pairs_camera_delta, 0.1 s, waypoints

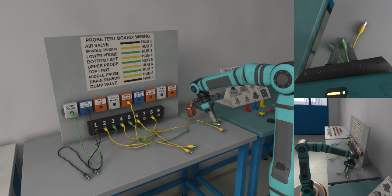R 414 127 1332, 45 89 7, -45 29 -85, 26. Base. Camera 582, -5 -95 -30

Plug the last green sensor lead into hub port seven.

position x=+3 y=+23 z=+2 rotation rx=-0.3 ry=-2.9 rz=-0.8 | base forward=+0 left=+0 turn_left=+0.0
